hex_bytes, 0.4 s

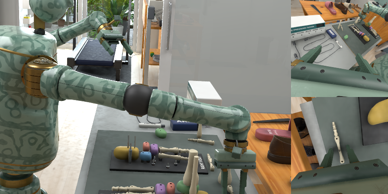R 290 606 1124, 2 98 -20, -100 1 -6, 41. L -88 357 1879, 58 57 -59, -67 -9 -74, 110. Base. Camera 635, 2 28 96, 100 -6 0

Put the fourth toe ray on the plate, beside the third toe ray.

7FC808800800800800FDB800800800800800800000800800800
